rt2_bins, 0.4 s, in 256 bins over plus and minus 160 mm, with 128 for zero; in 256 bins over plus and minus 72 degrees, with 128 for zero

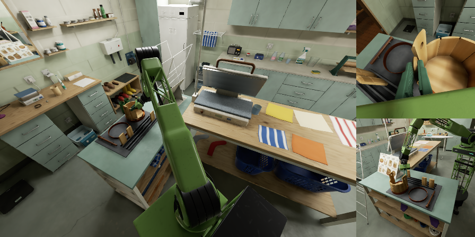R 994 -130 168, 41 69 -60, 86 -51 0, 12. Base. Camera 2 141 952, 54 -47 -70, -66 -75 0

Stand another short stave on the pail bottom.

0 132 131 111 128 128 128 238 128 128 128
